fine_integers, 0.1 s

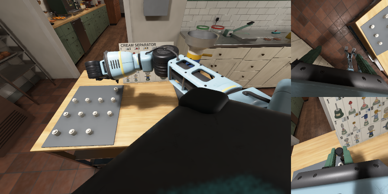R 693 -250 1015, 56 -61 -56, -74 -68 0, 23. L 473 411 1160, 0 0 -100, 0 -100 0, 110. Base. Head -40 48. Camera 141 -50 1374, 51 -43 -74, -64 -77 0
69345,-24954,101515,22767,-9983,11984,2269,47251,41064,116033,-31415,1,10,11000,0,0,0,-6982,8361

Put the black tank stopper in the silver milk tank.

67495,-30127,105050,22510,-10359,11781,1676,47264,41049,116036,-31408,1,10,11000,0,-4,0,-6980,8361
